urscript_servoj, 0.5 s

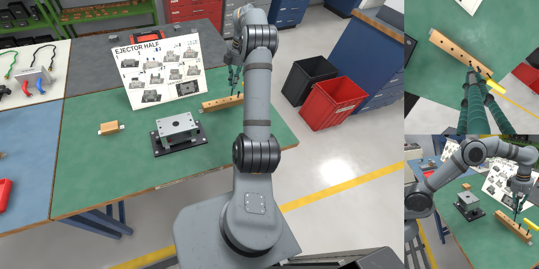R joints 25 -6 47 61 -24 84 -124, 648 -223 138, 2 -1 -100, 99 -17 2, 12. Torso joints 775. Base. Camera 8 146 748, 54 -18 -82, -31 -95 0
servoj([0.4442, -0.1075, 0.8195, 1.0683, -0.4201, 1.4628, -2.1633])
rq_move(232)
set_torso([0.775])
set_base([0.000, 0.000, 0.0000])

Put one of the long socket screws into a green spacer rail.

servoj([0.4328, -0.2319, 0.5737, 1.3559, -0.3982, 1.4210, -2.3803])
rq_move(247)
